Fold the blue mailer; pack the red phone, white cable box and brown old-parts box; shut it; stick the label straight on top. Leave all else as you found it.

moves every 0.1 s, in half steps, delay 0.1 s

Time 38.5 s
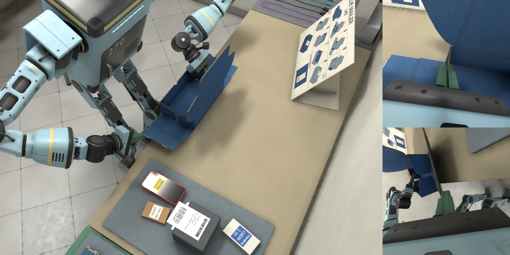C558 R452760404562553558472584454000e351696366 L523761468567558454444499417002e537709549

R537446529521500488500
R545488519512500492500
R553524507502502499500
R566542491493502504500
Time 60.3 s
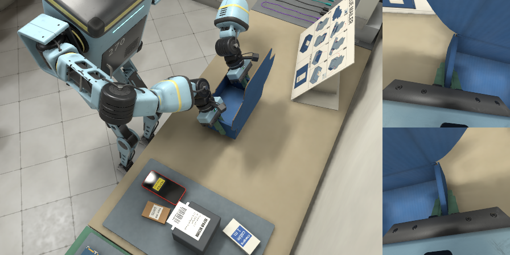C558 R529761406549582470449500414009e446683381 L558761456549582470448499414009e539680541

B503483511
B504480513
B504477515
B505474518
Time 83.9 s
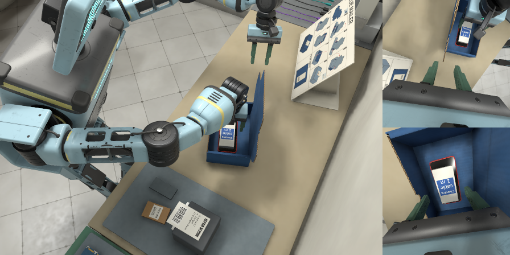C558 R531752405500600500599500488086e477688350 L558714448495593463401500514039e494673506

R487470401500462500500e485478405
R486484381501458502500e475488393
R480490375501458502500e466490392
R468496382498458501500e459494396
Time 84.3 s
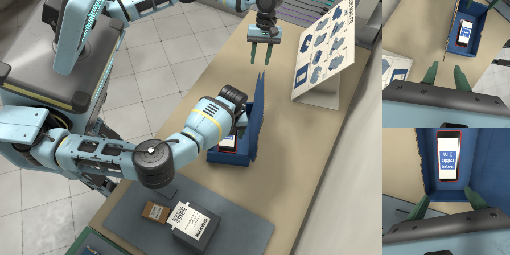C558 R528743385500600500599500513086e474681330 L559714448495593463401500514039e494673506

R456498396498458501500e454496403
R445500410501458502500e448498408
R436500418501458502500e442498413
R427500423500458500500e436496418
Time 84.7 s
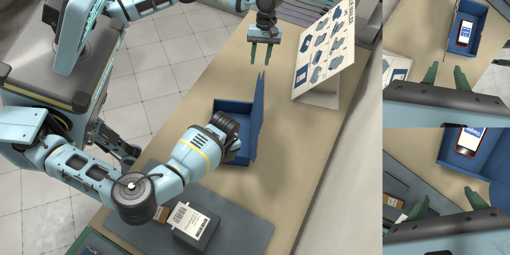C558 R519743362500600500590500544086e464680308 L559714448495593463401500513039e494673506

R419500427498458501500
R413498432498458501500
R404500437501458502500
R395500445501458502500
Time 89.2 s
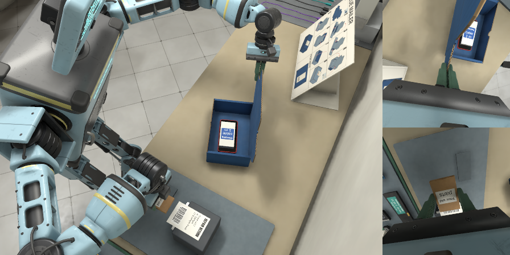C558 R473743333500600500552500585052e421682274 L559728441495593463401500515002e496679503

R618500562500542500500
R629502572499544498500e620492579
R634502583499544498500e618492596
R632500590500544497500e608494608
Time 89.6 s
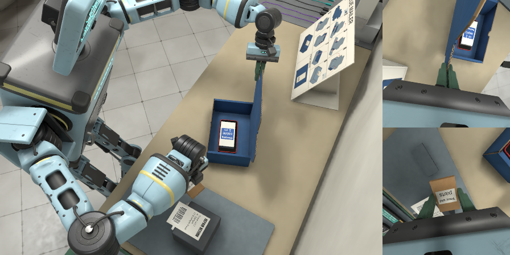C558 R499743348499600500577501563052e446681288 L559728441494593463401500515002e496679503

R617498595500544497500
R600500596500544497500
R577504600499544498500
R555504602499542498500e549502608
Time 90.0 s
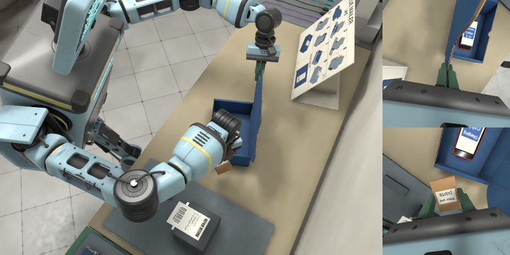C558 R523743369499600500594501534052e466681312 L559728441495593463401500515002e496679503

R539508608500542497500e540502605
R529510614500544497500e531508608
R518512624499544498500e523512617
R510512620499540498500e515514613
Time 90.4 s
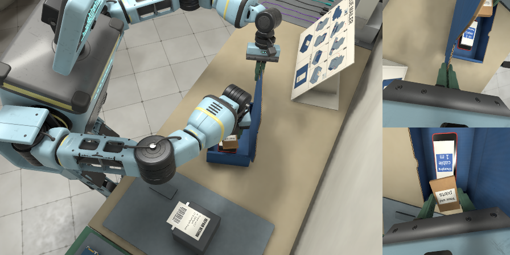C558 R531744393500600500600500502052e475682336 L559728441495593463401500515002e496679503

R504508573499524498500e506510569
R501504526502508499500e502502524
Re500500497
hold
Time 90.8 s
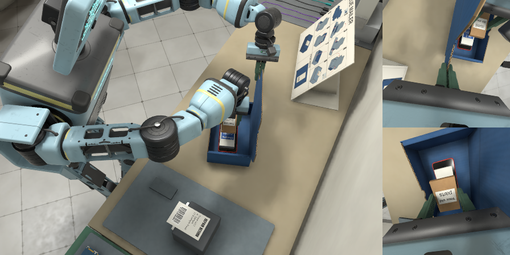C558 R532746406500600500599500487052e477684353 L559728441495593463401500515002e496679503

hold
R500552500
R500600500
R499588498
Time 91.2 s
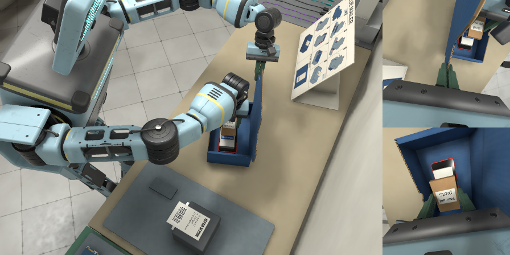C558 R532754406500600500599500487052e477687352 L559728441495593463401500515002e496679503

R500542500
R500518500500502500500
R500510500500502500513
R500504500
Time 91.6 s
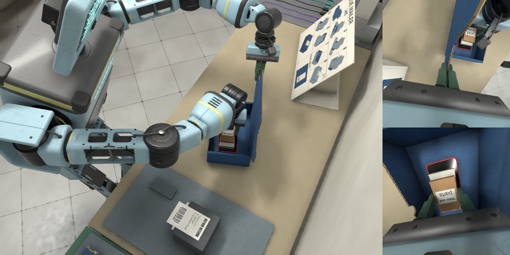C558 R532763406500600500599500486052e477694354 L559728441495593463401500515002e496679503

hold
hold
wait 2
R502448499499500498500e502462496
R502394496499498496503e501430483
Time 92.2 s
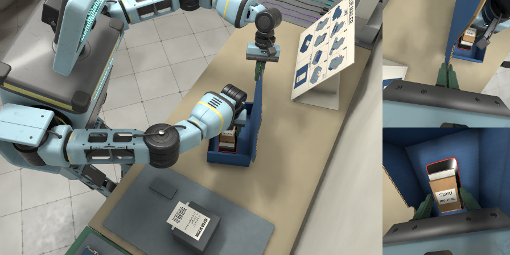C558 R532763406500600500599500486065e477695354 L559728441495593463401500515002e496679503

R500372484498498488500e497418463
R495382473498500486500e490422448
R496380461499500483500
R497378456497500481504
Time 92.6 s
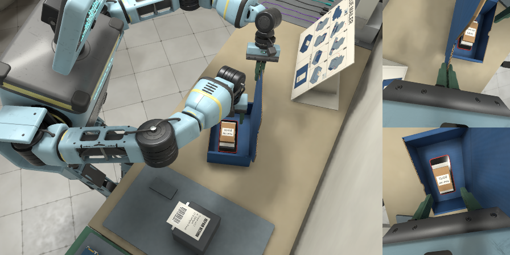C558 R532736402510600499599490487068e476678346 L559728441495593463401500515002e496679503

R499378456497500481500
R506378464497500481503e476432468
R512378471497500481500e473434481
R519386476497500484500e476444494
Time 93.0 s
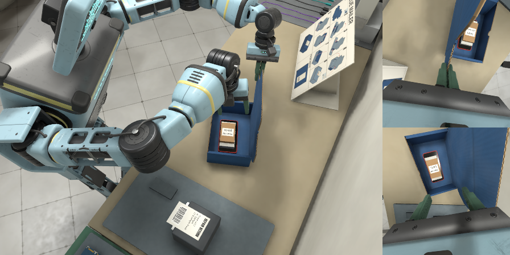C558 R532709393524597497596475487075e471663335 L559728441495593463401500515002e496679503

R540422482
R558466488
R560502494500500506500
R550522494501500507485
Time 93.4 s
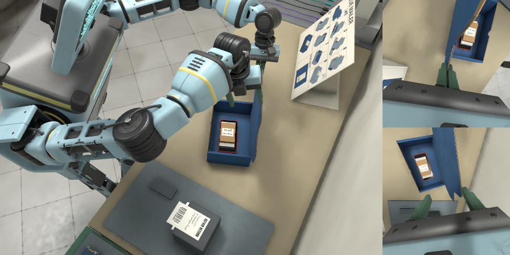C558 R541694390529596496595471488075e470656339 L559728441495593463401500515002e496679503

R536542496502500509500
R523554496501500507461
R516554497500500506500
R512542498500500506460
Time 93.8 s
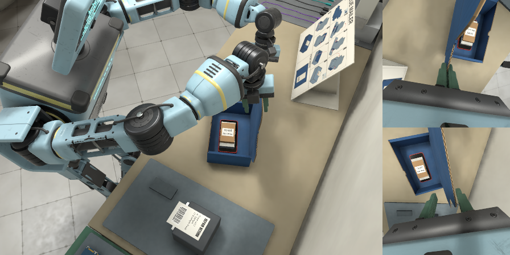C558 R548704389522597497597478488039e473663347 L559728441495593463401500515002e496679503

R507524499500502503465
hold
hold
hold
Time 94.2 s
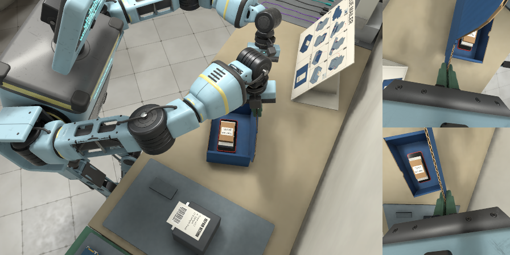C558 R549708389520598497597480486002e474667349 L559728441495593463401501515002e496679503

hold
R497502500497498484500e493484464
R493502501494498468500
R490504501493498461500
R490506501492496454500
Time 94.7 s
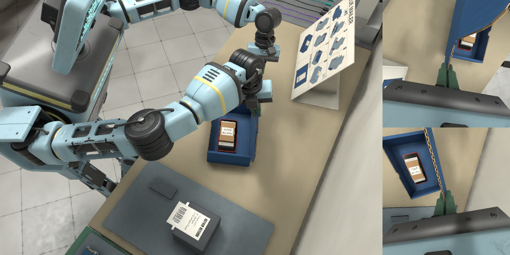C558 R549708389531595495594468486002e473664342 L559728441495593463401501515002e496679503

R487508500491496450500
R487510500492498444500e481478459
R487514500491498440500e485476479
R487516500489498438500
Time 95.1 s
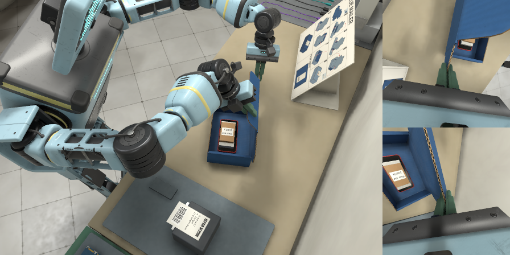C558 R547709389565575490574434489002e469659331 L559728441496593463401502515002e496679503

R489518499489498438500
R493520498490498435500
R494522500490498435500e523546527
R497522500489498438500
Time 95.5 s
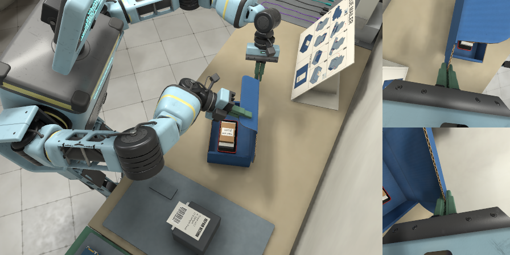C558 R545712389594533487532406495002e470662331 L559728440496593463401502516002e496679503

R498518501493498451500
R498512501495500475500
R500504500501500510500
R502496499506500553500e482470457
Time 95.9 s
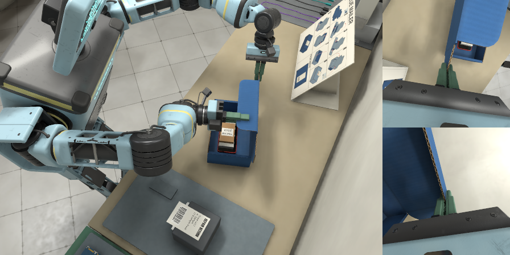C558 R544714389599496486496400501002e474672337 L559728440495593463401501516002e496679503

R503488497509500579500e477482433
R506486498510500583500e486516444
R506490498509498569520e496528467
R506494498506498547500e501516492
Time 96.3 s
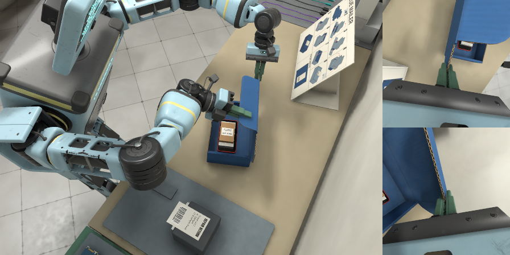C558 R545711390589544487544410494002e471669326 L559728441495593463401501515002e496679503

R500492500504500526520 L501500502501500502500
R491484502502500514500
R487484503502500509500
R493490501501500504500 L498500501
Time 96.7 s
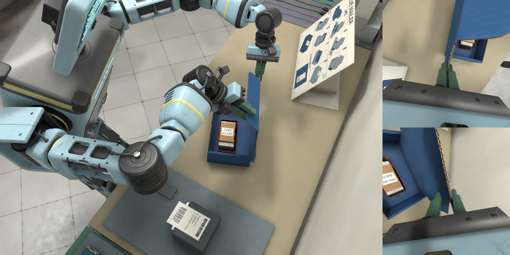C558 R544710390575566490565424492026e471670325 L559728441494593463401500515002e496679503

hold
R502500499
hold
hold
R471470503501500504504
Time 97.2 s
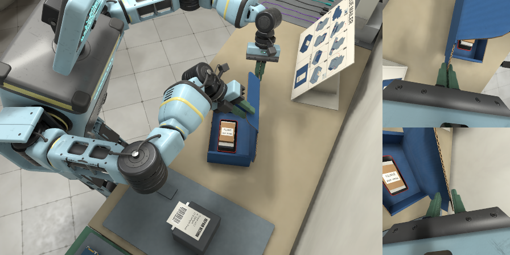C558 R543708390574567490567426492026e470670325 L559728441494593463401500515002e496679503

R446446498505500512509
R448460463511494525500
R468492422520490538504e463506419
R490506398525488545500e461522417
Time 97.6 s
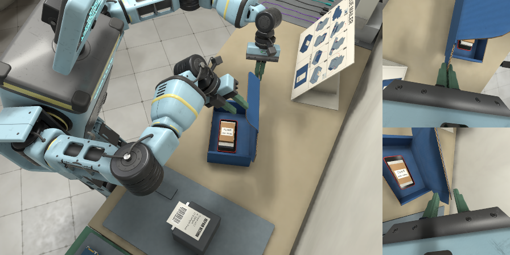C558 R535701387567574494573433490035e467666320 L559728441494593463401500515002e496679503

R504510400526488546500e470530437
R522518424529490546500e490530472
R535526452529492546500e516532513
R541530471525494539500
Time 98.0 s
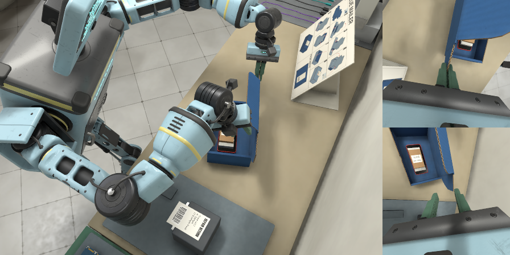C558 R536703367538591515592464487039e461671307 L559728441494593463401500515002e496679503

R537536476520498530500
R536532477516498525500
R533532477515498524500
R524526485511500517500
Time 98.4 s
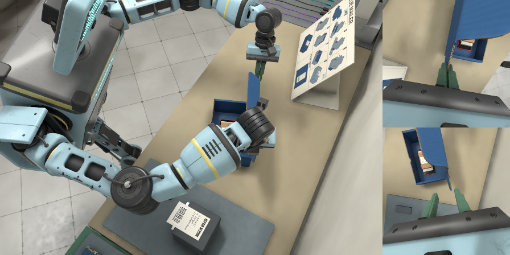C558 R544710361513594532599491487039e468677315 L559728441494593463401500515002e496679503

R512512492505500506500
hold
hold
hold
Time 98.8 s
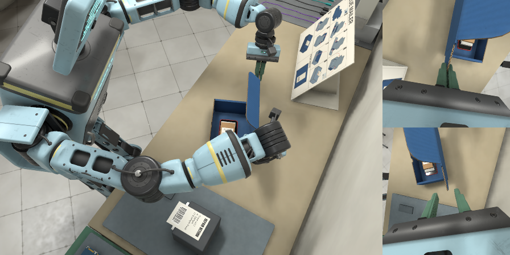C558 R547713359505593538599500488039e471679322 L559728441494593463401500515002e496679503

R503528510498502501496
R508556522498502501491
R509568529
R508560528502502499470
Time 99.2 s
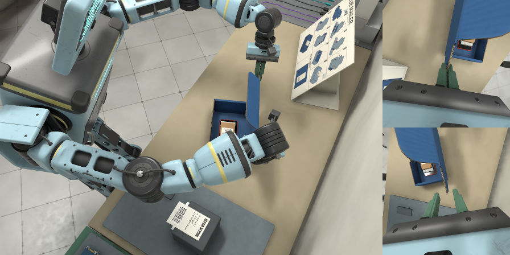C558 R548720361505593537599500487030e471682323 L559728441494593463401500515002e496679503

R503538516
R501512504500500500500
hold
hold
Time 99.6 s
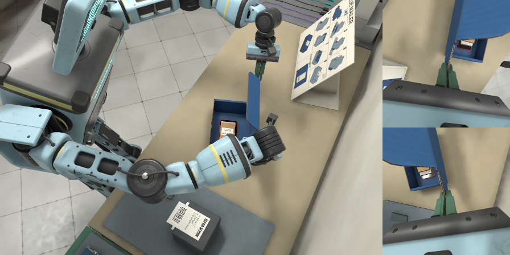C558 R549728365505593537599500486002e472687324 L559728441494593463401500515002e496679503

hold
R500500500500504500500 L500500500500496500500
R493500501500520500500e488494471 L494500500500480500500
R485500504500538500500 L486500499500460500500
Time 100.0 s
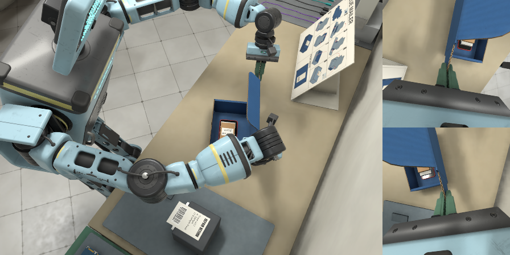C558 R549728365506593537599500483002e472687324 L559728441495593463401500512002e496679503

R477500509499556498500 L476500497500442497500e477476551
R472500513500568497500 L469502495500430497500e472468553
R470502517500570497500 L468502490499428496500e476466539
R473502520502570496500 L470502489499430496500e479466525
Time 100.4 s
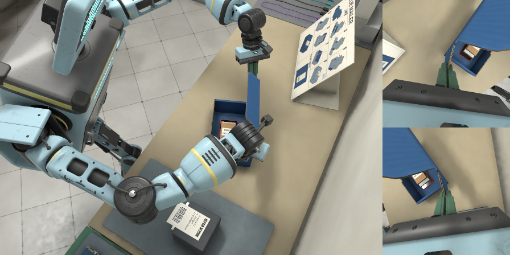C558 R544728367524592530582498442002e466686311 L553728440515592464406502467002e491675514

R476504521502568496500 L473504486496434495500e486470512
R480504522502566496500 L474504482496434495500e495470497
R482504526503566495500e510514512 L476504481496432495500e500470484
R485506526505566493500e517538523 L478506480495434494500e509490479
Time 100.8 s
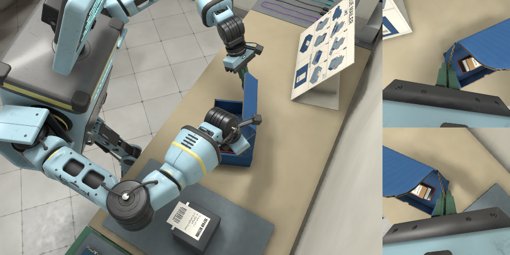C558 R539728372541590515542496409002e463682307 L547729437535590474435504424002e488668517

R488506526505566490500e520528533 L481506477494434492500e517518477
R489508527507566489500 L483506477491434489500e524532469
R489510527507560486500 L485508479490440488500e523526465
R487512522506550482500 L483512483489450483500e517512470
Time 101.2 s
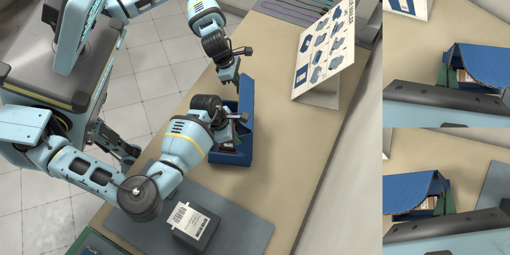C558 R536730377552586495493499400002e467687313 L543730433550586490479500402002e491669512

R480518514501528473500 L479518491494472474500
R475524508493510467500 L475524498497490466500
R473530505491504465500 L473530502500496463500
R474536506492502460500 L473534502499496459500
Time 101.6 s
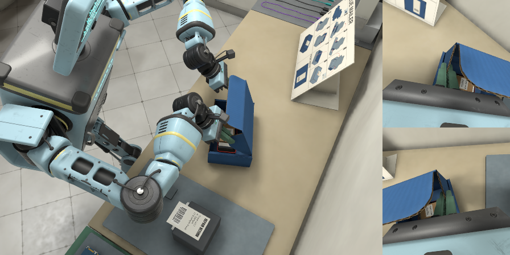C558 R532733379569572488478505403002e468691314 L538733432569571492494494400003e492674511

R475540505491502458500e501538507 L476540502498496457500e515546477
R478540505493504461500e502538514 L479540503498496460500e517548470
R483538504494504465500e503542519 L483538501499496464500
R485536504495502470500e503542519 L487536500498498470500
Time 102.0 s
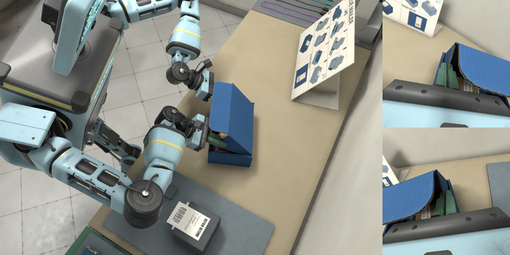C558 R527740380589543485479508402002e467699314 L533741432590543490493492401002e495683508

R490532503496502477500e501536517 L490532501498498476500
R493524504497502484500e500526516 L493524498500498484500e503544485
R497514503499502496500 L496514498500498494500
L499508498
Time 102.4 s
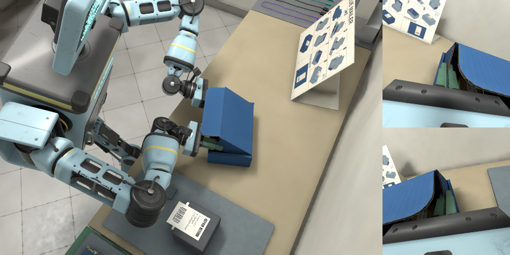C558 R525745381595525484481509402002e467707317 L531745433596525489491491401002e496694504

hold
hold
R498508501498500504518
R497506500497500505500
R490500501494498505500
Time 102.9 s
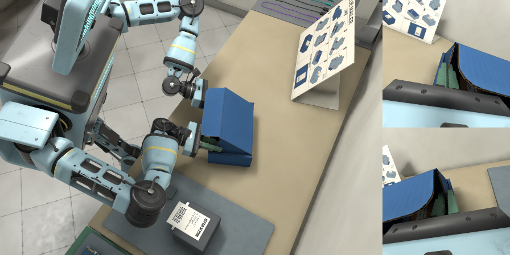C558 R524746381596525484482508402016e467707317 L531746432597524489491491401002e496695504

R479492500493496504506
R454486495488494508500e500482487
R434478488479490515508e497466479
R442474465466482528500e485440455
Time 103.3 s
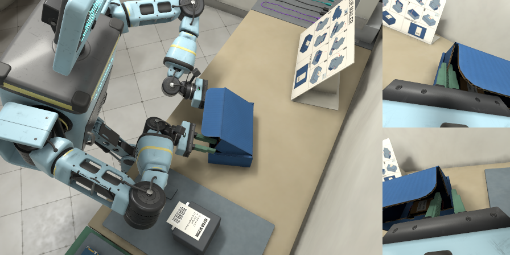C558 R516744380595529486486500401033e466705315 L531746432596524490491491401002e496695503

R463472445457478539508e473414437
R480470449453472543500e466402442
R491462465450468543508e470396462
R503450485451464541500
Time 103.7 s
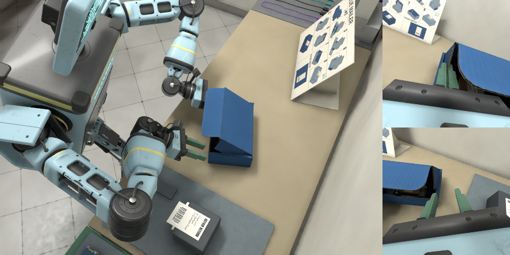C558 R509737371586551490509467406049e462689304 L531745432596525490492491401002e496695504

R512440498454460539508
R516436507457456536500
R517438514459456538507
R517450520459456538500
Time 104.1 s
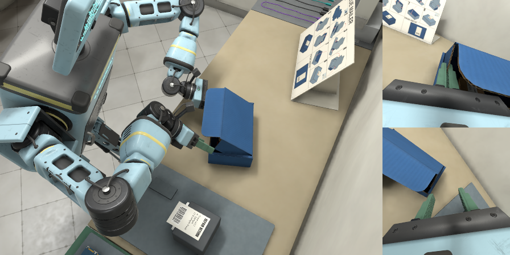C558 R511724371571570493547446431065e456667302 L531745432596524490492491401002e496695503

R519466529462456535505
R530484554468456533500e529466565
R543494582476458531505e547484589
R552500598481462527500e551498601
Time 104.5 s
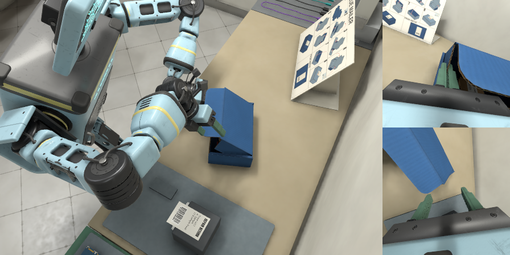C558 R517718380553585493579448466075e459656312 L531746432596524490492492401002e496695503

R552506605484466521500
R536528604490480513500
R516544594 L501506502501500504518
R505534556
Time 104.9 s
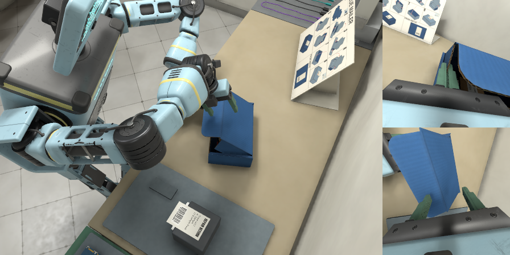C558 R525722403541591494590459487075e470658335 L531746432596524490492492401002e497695503

R501514517 L500506503503502503500
R502502499 L490498503506504500500
L477494507507504502507e494502518
L456488516506506510500e489494530
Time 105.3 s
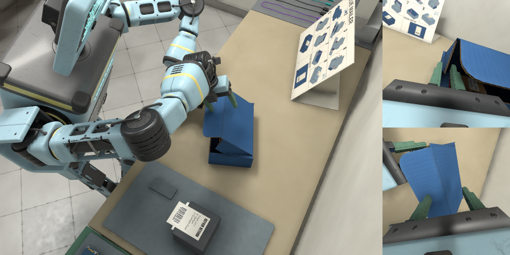C558 R526724408542591494590458487075e472661342 L529746433596526489490494401027e496695504

L448484528507508520511e482474547
L480486557508510538500e457442594
L522492584507512552513e421422633
L539496580505510556500
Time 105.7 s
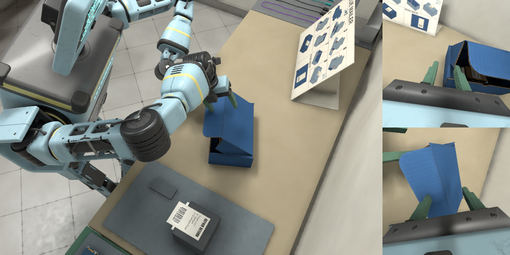C558 R526724408542591494590458487075e472661342 L524743442587546485484498401045e491689517

L541492552501508551500
R500502500500498500500 L543492532499506548514
L554494520498506547500
L567494508498504547500e510482487
